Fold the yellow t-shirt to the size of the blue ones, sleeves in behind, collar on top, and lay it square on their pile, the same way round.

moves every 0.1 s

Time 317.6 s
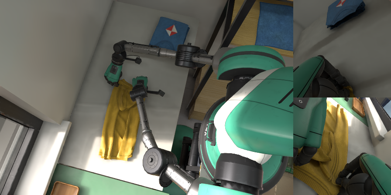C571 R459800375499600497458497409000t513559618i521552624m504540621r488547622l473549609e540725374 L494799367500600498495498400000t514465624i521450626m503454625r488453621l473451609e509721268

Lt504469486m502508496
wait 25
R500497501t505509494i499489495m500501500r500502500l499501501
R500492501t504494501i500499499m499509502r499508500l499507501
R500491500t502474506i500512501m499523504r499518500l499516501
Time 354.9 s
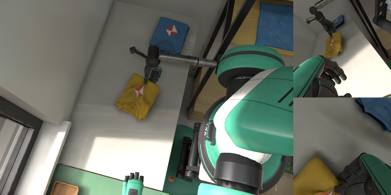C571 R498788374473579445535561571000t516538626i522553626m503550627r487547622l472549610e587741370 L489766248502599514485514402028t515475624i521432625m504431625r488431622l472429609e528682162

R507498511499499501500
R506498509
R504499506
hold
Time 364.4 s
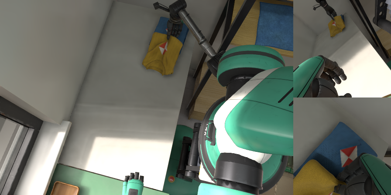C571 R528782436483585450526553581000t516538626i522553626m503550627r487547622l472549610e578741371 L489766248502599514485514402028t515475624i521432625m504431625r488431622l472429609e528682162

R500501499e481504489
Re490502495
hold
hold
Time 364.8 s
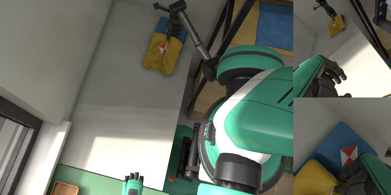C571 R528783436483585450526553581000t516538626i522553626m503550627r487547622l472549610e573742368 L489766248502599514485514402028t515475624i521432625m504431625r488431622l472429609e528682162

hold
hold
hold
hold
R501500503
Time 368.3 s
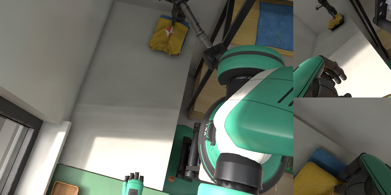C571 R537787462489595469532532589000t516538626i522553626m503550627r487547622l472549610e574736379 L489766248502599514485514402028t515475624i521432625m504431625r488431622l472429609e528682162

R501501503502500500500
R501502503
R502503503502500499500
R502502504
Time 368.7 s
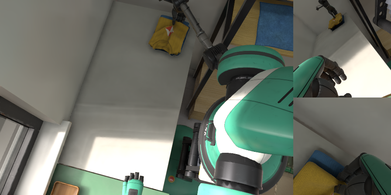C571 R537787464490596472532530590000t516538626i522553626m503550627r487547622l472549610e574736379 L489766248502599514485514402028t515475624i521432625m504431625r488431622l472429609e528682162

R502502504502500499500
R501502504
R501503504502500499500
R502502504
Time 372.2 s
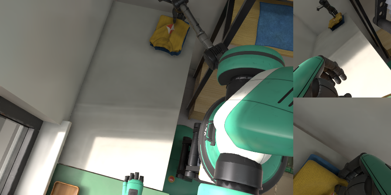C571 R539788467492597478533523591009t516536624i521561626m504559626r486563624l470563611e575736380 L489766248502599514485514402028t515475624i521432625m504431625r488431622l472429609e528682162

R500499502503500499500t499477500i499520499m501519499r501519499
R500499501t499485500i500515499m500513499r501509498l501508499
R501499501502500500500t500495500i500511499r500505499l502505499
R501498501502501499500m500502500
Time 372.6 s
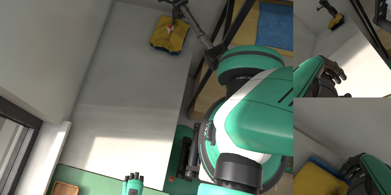C571 R539788468493598481533520592045t515517624i521579625m504576625r487575622l472576609e576736379 L489766248502599514485514402028t515475624i521432625m504431625r488431622l472429609e528682162

R501498501502501499500t500501500i500499500r500501500
R500499502502500500500i500496501l500501500
R501499502502500500500
R501498502502500499500
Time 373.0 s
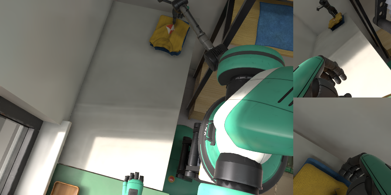C571 R539788468494599484534517593042t515518624i521576625m504576625r487576622l473578609e576736378 L489766248502599514485514402028t515475624i521432625m504431625r488431622l472429609e528682162

R500498502502500499500
R500498502
R501498502502500499500
hold
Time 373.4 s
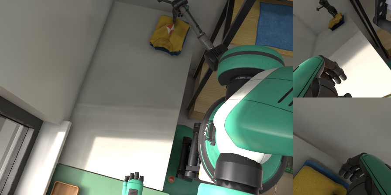C571 R540787470495599487534514593042t515518624i521575626m504576625r487576622l473578609e576737378 L489766248502599514485514402028t515475624i521432625m504431625r488431622l472429609e528682162

R500498500502500500500
R500497500
R500496500
R500495500500500499500
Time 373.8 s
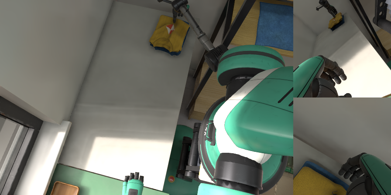C571 R540785470495599488534512593042t515518624i521575626m504576625r487576622l473578609e577737378 L489766248502599514485514402028t515475624i521432625m504431625r488431622l472429609e528682162

R500493500
R500491500
R500490500
R500489500
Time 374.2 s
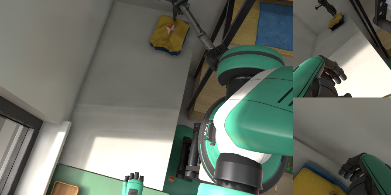C571 R539782470496599489534512593042t515518624i521575626m504576625r487576622l473578609e577737378 L489766248502599514485514402028t515475624i521432625m504431625r488431622l472429609e528682162

R499489500
R499490499498500501500
R498490497
R498489496497499501500
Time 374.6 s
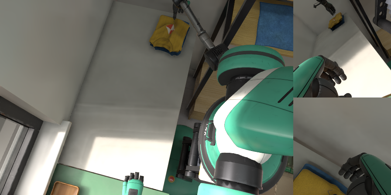C571 R539777469495599487534514593042t515518624i521575626m504576625r487576622l473578609e577736379 L489766248502599514485514402028t515475624i521432625m504431625r488431622l472429609e528682162

R497489494496499501500
R496488494497500501500
R495488492497500501500
R495489492497500501500
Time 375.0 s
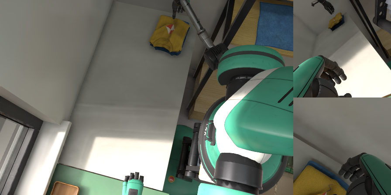C571 R537772465493598482533519592042t515518624i521575626m504576625r487576622l473578609e576736379 L489766248502599514485514402028t515475624i521432625m504431625r488431622l472429609e528682162

R497493495498500501500
hold
hold
hold
R503501497501500499500t500505500i500495500m500495500r500495500l500495500
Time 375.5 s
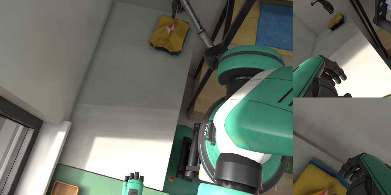C571 R537771465493598481533521592042t515518624i521575626m504576625r487576622l473578609e575736379 L489766248502599514485514402028t515475624i521432625m504431625r488431622l472429609e528682162

R506502493503501499500
R507504492503501499500i500494500m500495500r500495500l500495500
R507504493503500499500t500504500i500494500m500495500r500495500l500495500
R506504494503500499500i500494500m500495500r500495500l500495500
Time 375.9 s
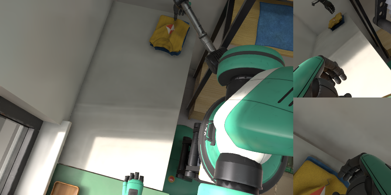C571 R539772462494599485534516593030t515523624i521568626m504569625r487569622l473571609e578739375 L489766248502599514485514402028t515475624i521432625m504431625r488431622l472429609e528682162

R506505494503501498500t500504500i500494500m500495500r500495500l500495500
R506505495503501498500t500504500i500494500m500495500r500495500l500495500
R506505496504500499500t500504500i500494500m500495500r500495500l500495500
R505505497503500499500t500504500i500494500m500495500r500495500l500495500e510503494
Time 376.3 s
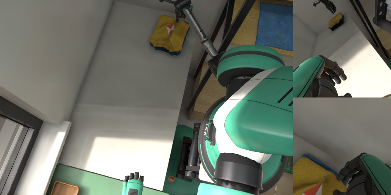C571 R542775460496599490535511593018t515528624i521560626m504562625r487563622l472565609e581741371 L489766248502599514485514402028t515475624i521432625m504431625r488431622l472429609e528682162

R505505498503500499500t500504500i500494500m500495500r500495500l500495500
R505506499503501499500t500504500i500494500m500495500r500495500l500495500
R505507499503501499500t500505500i500494500m500495500r500495500l500495500
R504507500503501498500t500505500m500495500r500494500l500495500
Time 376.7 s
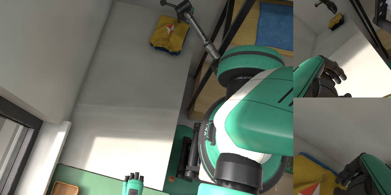C571 R544777459498600495536506593007t515533624i521553626m504556625r487556622l472558609e584742369 L489766248502599514485514402028t515475624i521432625m504431625r488431622l472429609e528682162

R504507500503501498500t500505500i500497499m500495500r500494500l500495500
R504507500503501499500t500505500m500496500r500496500
R504507500503500499500t500505500
R503507501t500505500
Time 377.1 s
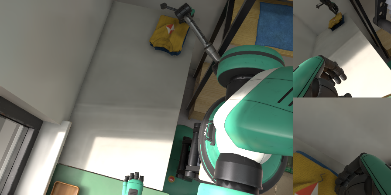C571 R546780459500600499537501593000t515539625i521551625m504551626r487551622l472553609e586743367 L489766248502599514485514402028t515475624i521432625m504431625r488431622l472429609e528682162

R503506501501501500500t500504499i500498499m500499499
R502506502t501511496i500492497m500496498r500496500l500496500
R502506503t502518493i499488496m500494498
R501505504t502522490i498486494m500494497
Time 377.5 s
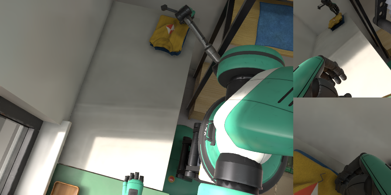C571 R547783460500600500538500593000t515542624i522551626m504548625r487548622l472550610e586743367 L489766248502599514485514402028t515475624i521432625m504431625r488431622l472429609e528682162

R501504505i498486494
R502504505m501495498
R502504504i499485494m501495498
R501504504i497486494
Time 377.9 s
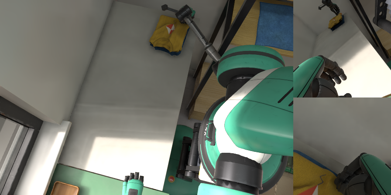C571 R547785462500600500538500593000t514545623i521551626m504548625r487547622l472549609e586742368 L489766248502599514485514402028t515475624i521432625m504431625r488431622l472429609e528682162

R501503504
R501502504
R502503503
R502503503
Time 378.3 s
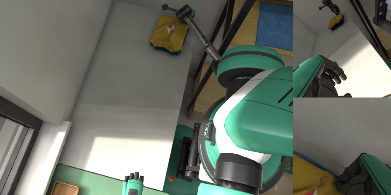C571 R548787464500600500538500593000t514544623i521548625m504548625r487547622l472549609e585742369 L489766248502599514485514402028t515475624i521432625m504431625r488431622l472429609e528682162

R501502503
R500501502m501495497
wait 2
Rt504520491
hold
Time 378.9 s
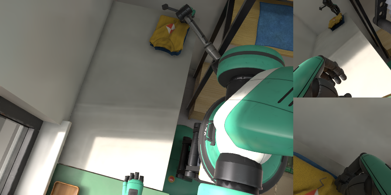C571 R548787465500600500538500593000t514544623i521548625m504547624r487547622l472549609e585742369 L489766248502599514485514402028t515475624i521432625m504431625r488431622l472429609e528682162

R500499500
R500494501
R500490501
R500488501
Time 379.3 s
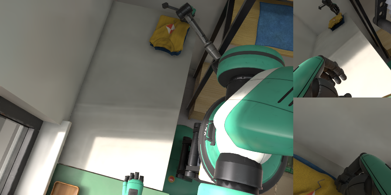C571 R548784465500600500538500593000t514544623i521549625m504547624r487547622l472549609e585742369 L489766248502599514485514402028t515475624i521432625m504431625r488431622l472429609e528682162

R499487501
R497487502
R495488502500499500500
R490488501t503512496i499493497m500499499r500502500
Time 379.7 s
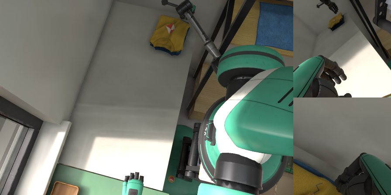C571 R547779466500600500537500593000t514544623i522549625m504548624r487547622l472549609e584741371 L489766248502599514485514402028t515475624i521432625m504431625r488431622l472429609e528682162

R485489501i499494498r500504500l500504500
R482491501500499500500
R481494501t502513494i498491496m500497498l500503500
R482496501t501504498i499496498m500500499
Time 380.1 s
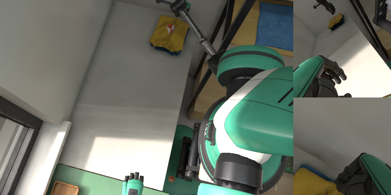C571 R539775466500600500536500593000t514545623i521551626m504549625r487550622l472553609e580740373 L489766248502599514485514402028t515475624i521432625m504431625r488431622l472429609e528682162

R483498501t500499500i500498499m500501500
R483500502499499500500
R484501502t500500499
R484501502
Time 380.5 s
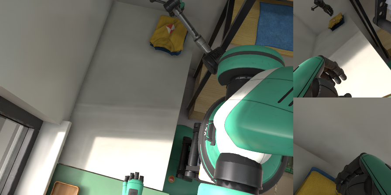C571 R532776467500600499535500594000t514543623i522552626m504550625r487551622l472553609e575738376 L489766248502599514485514402028t515475624i521432625m504431625r488431622l472429609e528682162

R485501501
R486501501500499500500
R487501502
R489501502
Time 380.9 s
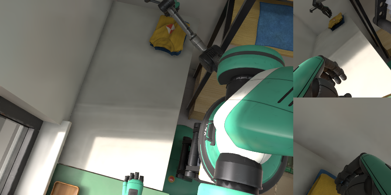C571 R525776468500600499534500594000t514542623i522551626m504550625r487551622l472553609e570737377 L489766248502599514485514402028t515475624i521432625m504431625r488431622l472429609e528682162

R491501501m500499500
hold
hold
hold
